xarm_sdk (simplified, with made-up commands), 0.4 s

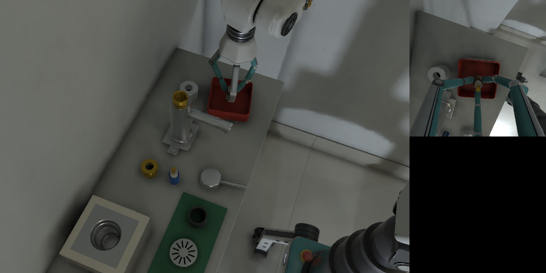R 462 -241 54, 0 -1 -100, -96 26 0, 19, tips 0 -16 198, 14 8 199, -14 8 199. Base. Camera 369 355 840, 13 -49 -86, -95 -31 4
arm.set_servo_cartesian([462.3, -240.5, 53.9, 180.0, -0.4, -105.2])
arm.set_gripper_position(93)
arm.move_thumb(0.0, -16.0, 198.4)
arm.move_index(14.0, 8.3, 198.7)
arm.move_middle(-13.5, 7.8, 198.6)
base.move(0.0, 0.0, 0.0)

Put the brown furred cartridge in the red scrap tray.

arm.set_servo_cartesian([462.1, -240.4, 36.3, 180.1, -0.3, -105.2])
arm.set_gripper_position(95)
arm.move_thumb(0.0, -17.3, 198.4)
arm.move_index(15.3, 8.8, 198.7)
arm.move_middle(-14.6, 8.4, 198.7)
base.move(0.1, 0.0, 0.0)
